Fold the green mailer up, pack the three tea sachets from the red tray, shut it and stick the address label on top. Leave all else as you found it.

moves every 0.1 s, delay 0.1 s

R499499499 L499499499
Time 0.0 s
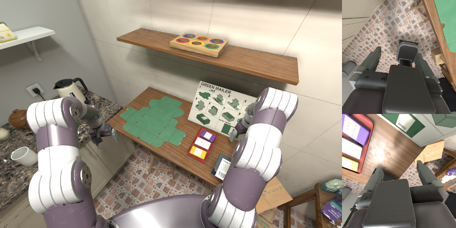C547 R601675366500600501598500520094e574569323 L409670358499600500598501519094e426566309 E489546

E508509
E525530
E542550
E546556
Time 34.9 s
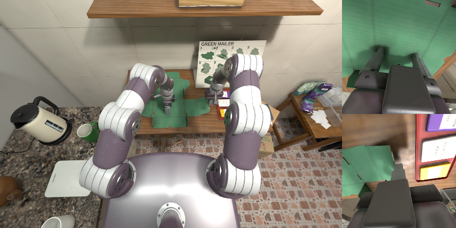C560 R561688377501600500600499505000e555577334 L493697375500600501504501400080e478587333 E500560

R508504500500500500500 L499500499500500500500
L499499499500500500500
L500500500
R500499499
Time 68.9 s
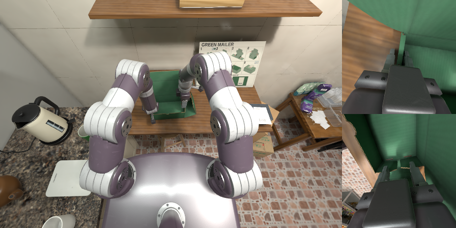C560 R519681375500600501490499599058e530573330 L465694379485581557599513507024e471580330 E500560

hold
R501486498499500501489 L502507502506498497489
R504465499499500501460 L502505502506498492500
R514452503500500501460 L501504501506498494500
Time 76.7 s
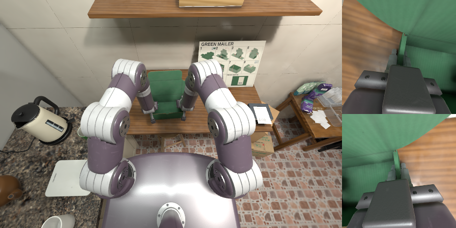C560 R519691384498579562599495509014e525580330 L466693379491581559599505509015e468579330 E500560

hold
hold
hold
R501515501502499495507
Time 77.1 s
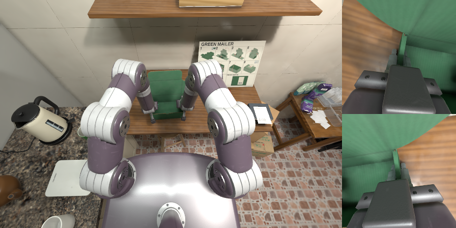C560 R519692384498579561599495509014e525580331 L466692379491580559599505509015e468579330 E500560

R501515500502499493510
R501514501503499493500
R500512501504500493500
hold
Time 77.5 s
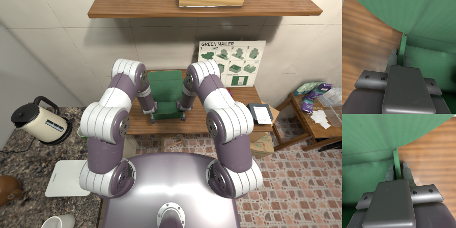C560 R520693383503580560599489510024e524580330 L466692379491580559599505509015e468579330 E500560

R499512501
hold
hold
R498504502504502505488 L499502501503500500495
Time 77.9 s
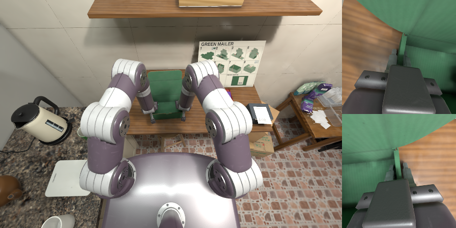C560 R520693383505580559598486511024e523580330 L466692379491580559599505509015e467579330 E500560

R497498501503502511500 L499498501
R499497497504504509500 L500498502503503500500
R502497493505505503500 L501498503503506500500
R503499490504506500500 L500500502502506500500
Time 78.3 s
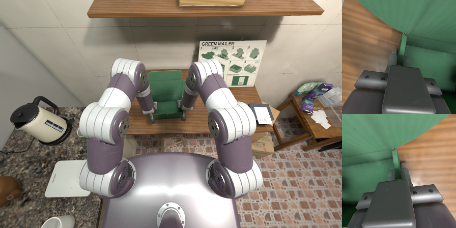C560 R519692382498581559600497508015e526579328 L466692378492580560600503508014e467578328 E500560

R503499490503505499497 L500500502501506500500
R502500494502503499500
L499501501501501501500
R501500499502500500500
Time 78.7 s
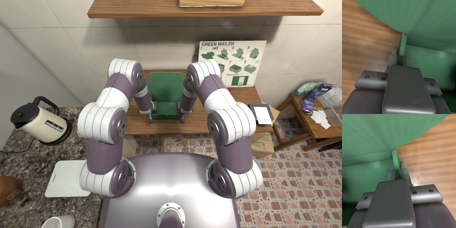C560 R520692378503580560600496500014e524578327 L467691379498579561600503500014e466578329 E500560

hold
hold
R497499500502500503532 L502500500501499498532
R493497500502500505540 L506498500501499495540
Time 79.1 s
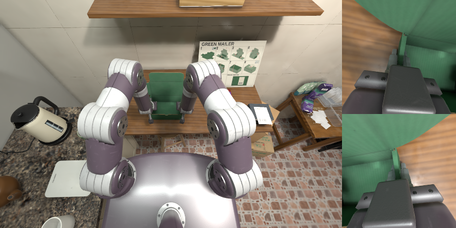C560 R520692378503580560600497500014e524578327 L467691379498579561600503499014e465578328 E500560

R488493500501500506540 L511494500501500495540
R486487500501500505526 L514486501501500495524
R489472499501499504500 L510471499501500496500
R497459499501499503500 L503457499500500497488
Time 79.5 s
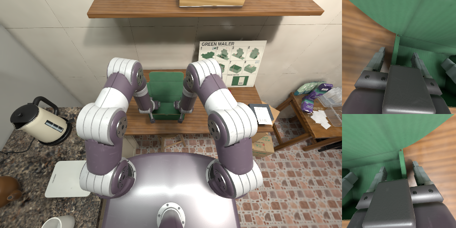C560 R516689378497579561600504500076e523576325 L471689379504579561600495500076e466576327 E500560

R509454499501500503500 L491451499500500499500
R520458500500501504495 L480454499500500501473
R535468501 L468463501501503503500
R548478501500500503497 L461472503501507504496
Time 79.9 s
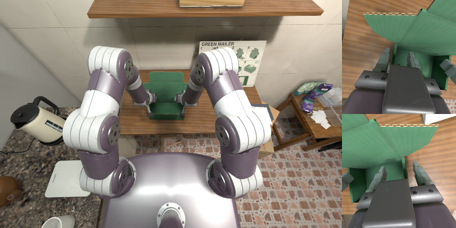C560 R519672378493578562600509500071e530562319 L468670379505578562600494500044e461560318 E500560

R553483501500500503500 L468481506502514502500
R551485499500500503500 L481486507504521499500
R533490499 L489490506505526497500
L493491505505529496497
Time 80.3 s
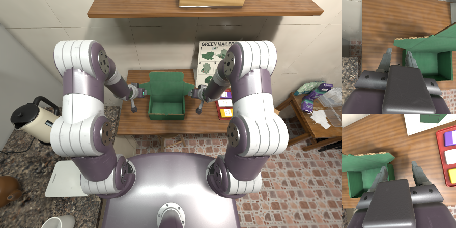C560 R539664378489578562599514501068e546555315 L455661381515576563598497480040e448555315 E500560

L495493505504530495500
L495493505504530495500
R500499499 L496493504505531495500
L496493503505531495500
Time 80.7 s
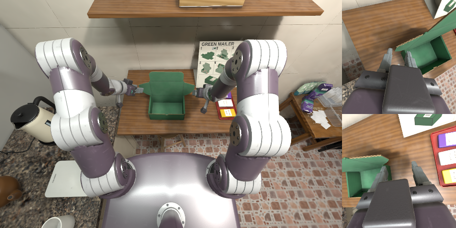C560 R542663378489578562599514501068e548554314 L452658384545571555581494441037e436557318 E500560

L495493502505530495500
L494493502505530495497
L494493502505530495500
L493493502505530495500
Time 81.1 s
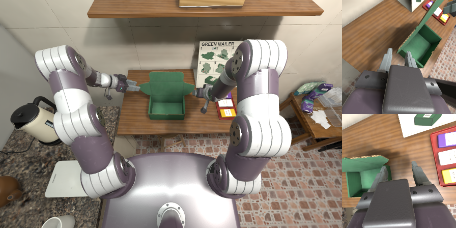C560 R542663378489578562599514500068e548554314 L450655386569564533547495412035e427566324 E500560

L493493502505530495500
L493493502505528496500
L496495500503517497500
hold
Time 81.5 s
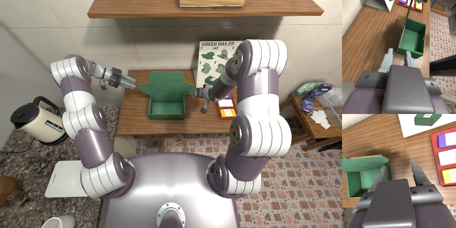C560 R542663378489578562599514500068e548554314 L446652387581558504506499400034e422582331 E500560

L503498499501501499500
hold
hold
hold
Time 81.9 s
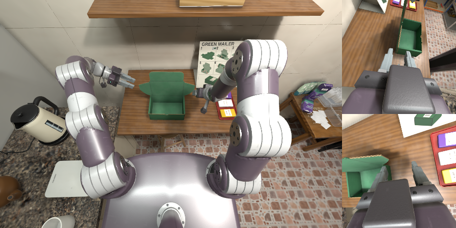C560 R542663378489578562599514500068e548554314 L446652387582557500500500400034e422585332 E500560

hold
hold
R501499499
hold
R501499499
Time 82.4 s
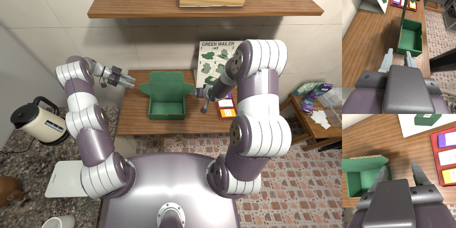C560 R542663378489578562599514500068e548554314 L446652387582557500500500400034e422585332 E500560

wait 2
R501499499
R504500499499499497500
R510502500498496494500
R516504501497493490500
R522505501496490486500
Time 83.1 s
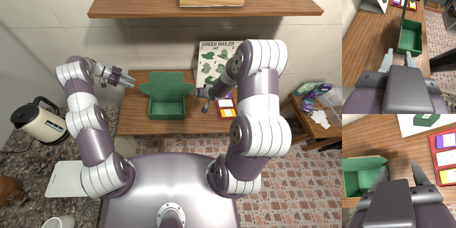C560 R544663378491579560599510503068e549554314 L446652387582557500500500400034e422585332 E500560

R528506500494486482500
R533506498492483480500e510503507 Le500502500
R536506497490480479500e512503508
R537507495488477480500
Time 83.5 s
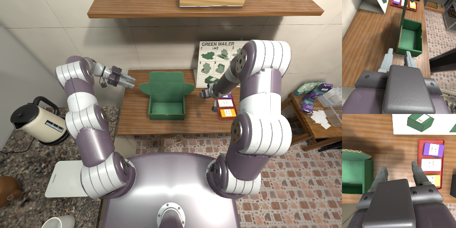C560 R555666379500585552597487522068e552555316 L446652387582557500500500400034e422585332 E500560

R538506493486475481500
R539504490484473482500e516505505
R538502488483471485500e516506503
R534501486483469489500e516507502 L500499498
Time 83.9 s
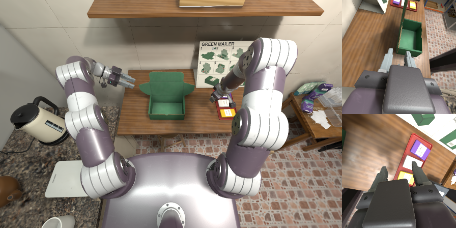C560 R570669376509593536575470559068e558557318 L446652387582557500500500400034e422585332 E500560

R530500485483469493500e516506503
R526499485484470496500e515506503
R522498486486472498500e514506503
R518498486488474500500e512506502
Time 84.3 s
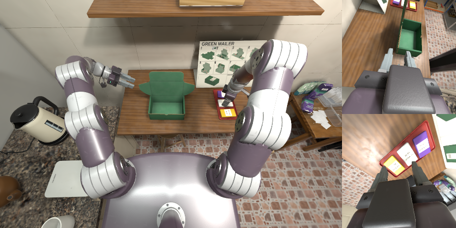C560 R583669370508598516537482591068e565559319 L446652387582557500500500400034e422584332 E500560

R514496488491477502500e511505501
R510496489493481503500e509504501
R508497491494485503500e507504502
R505498494496489502500e505504502
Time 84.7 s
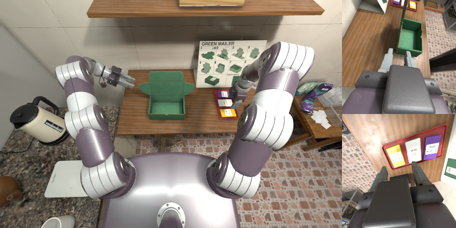C560 R589668365503600504504496600068e569560319 L446652387582557500500500400034e422584332 E500560

R503499497498494501500e503503501
hold
R500498499
hold
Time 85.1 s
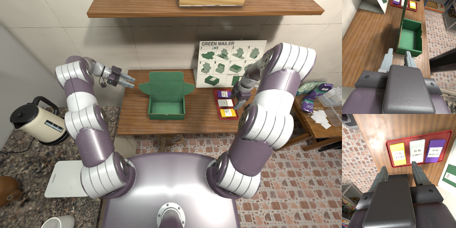C560 R591668364500600500494500600068e571561319 L446652387582557500500500400034e422584332 E500560

hold
hold
R500503499500500501497
R501518499
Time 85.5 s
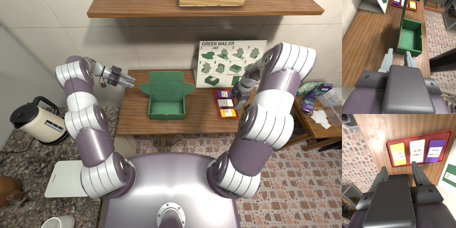C560 R591668364500600500494500600067e571561319 L446652387582557500500500400034e422584332 E500560

R502533499
R503542499
R503542500501499499497
R502537499
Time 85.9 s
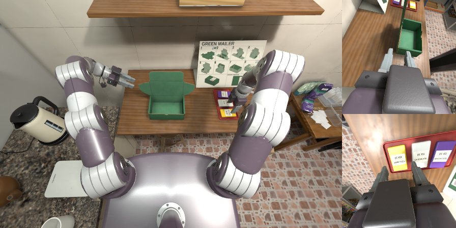C560 R592682364499600499494501600062e573569324 L446652387582557500500500400034e422584332 E500560

R501530499
R500521499500500500500
R500512499
R500505501
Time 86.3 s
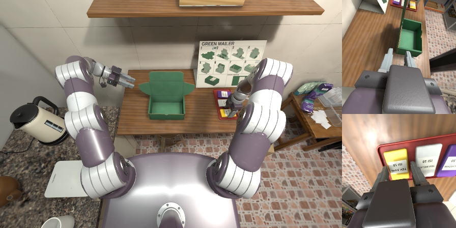C560 R592693364500600499493501600063e576579328 L446651387582557500500500400034e422584332 E500560

R500504502
R500505502
R500507502501500500497
hold
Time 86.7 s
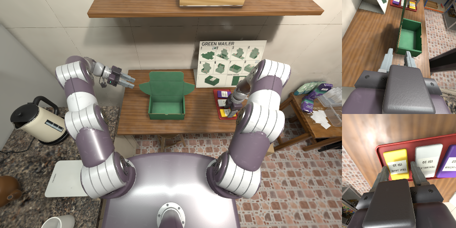C560 R592694365500600498493502600063e576580329 L446652387582557500500500400034e422585333 E500560

R500506501502500500497
hold
R500506501502500501497
hold
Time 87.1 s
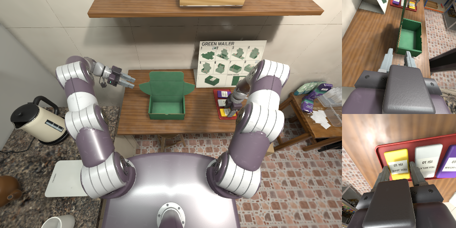C560 R593694366501600498493502600057e576581330 L446652387582557500500500400034e422585333 E500560

hold
R500506500
hold
hold
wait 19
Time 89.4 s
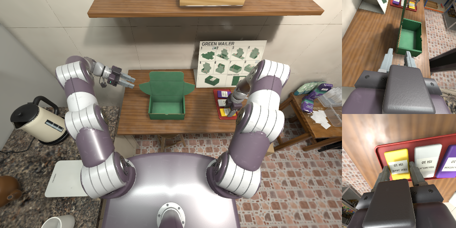C560 R593694366500600499493501600057e576581330 L446652387582557500500500400034e422585333 E500560

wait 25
R500504499
R500494499
R499481499
R497465499501500500497
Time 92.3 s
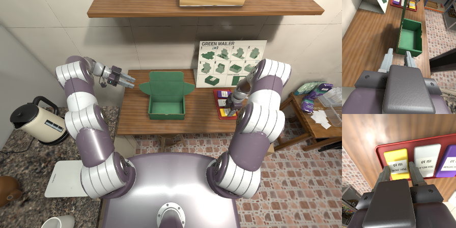C560 R592692365500600499493501600055e575580328 L446652387582557500500500400034e422585332 E500560

R494455499
R491450500501500500497
R490452500
R494469500500500500497
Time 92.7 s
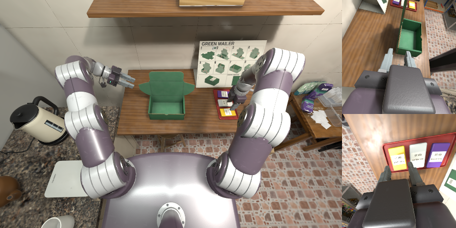C560 R589674366500600501493499600049e572567323 L446651387582557500500500400034e422584332 E500560

hold
R500499500499500501497
hold
R500499499500500500497
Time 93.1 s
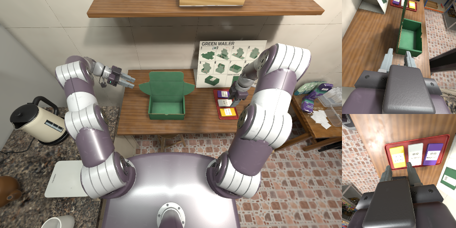C560 R588669366500600500493500600043e570562320 L446652387582557500500500400034e422584332 E500560

R500499498
R500499498500500500497
hold
R500499499500500500497
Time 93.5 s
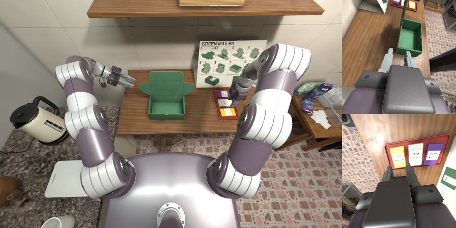C560 R588669366500600500493500600037e570562320 L446651387582557500500500400034e422584332 E500560

hold
R500500499500500500497
hold
R500499499500500500497
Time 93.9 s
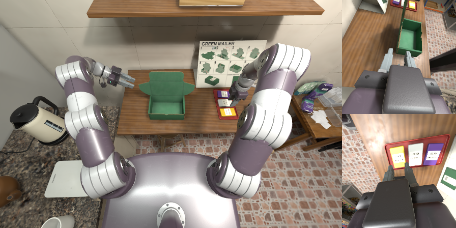C560 R588669366500600500493500600031e570562320 L446651387582557500500500400034e422584332 E500560

hold
R500499499500500500497
hold
R500500499500500500497
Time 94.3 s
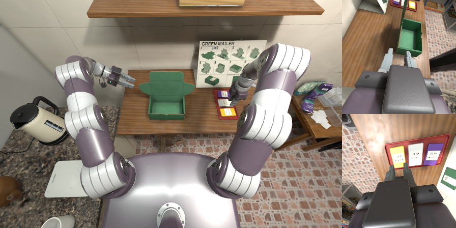C560 R588669366500600500493500600025e570562320 L446651387582557500500500400034e422584332 E500560

hold
R500499499501500500497
hold
R500499498500500500497
